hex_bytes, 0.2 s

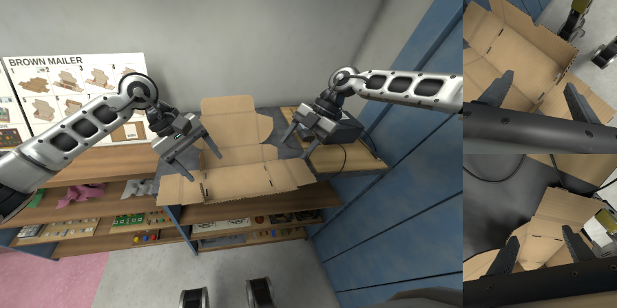R 195 348 366, -43 88 -20, 60 11 -79, 68. L -70 315 265, 48 87 -14, -76 34 -55, 80. Base. Camera 1235, 0 72 69, 100 0 0

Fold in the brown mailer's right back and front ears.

8CB70A7FA88977C99461E80078883071F74F97B45B800800800
